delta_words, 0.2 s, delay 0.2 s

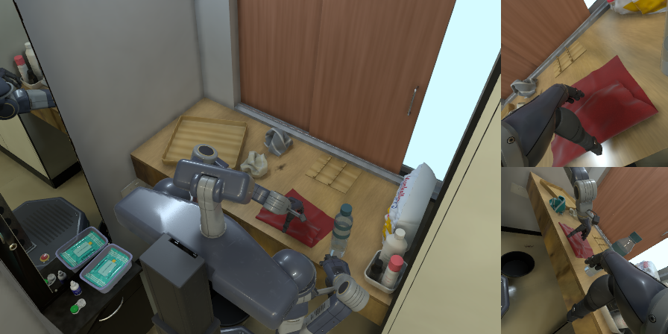R 232 1302 752, -2 98 20, -11 -21 97, 96, tips 15 -12 123, 21 106 124, 4 106 125, -13 107 122, -28 104 102. L 147 1403 1072, -1 100 0, -60 -1 -80, 96, tips 15 12 123, 21 -105 124, 4 -106 125, -13 -106 121, -28 -104 102. Base. Camera 2235, -1 72 70, 100 1 0

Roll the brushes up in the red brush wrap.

R right 0 L down 18 tipaway 0t500499500i500500500m500501500r500499500l500500500 B500500500
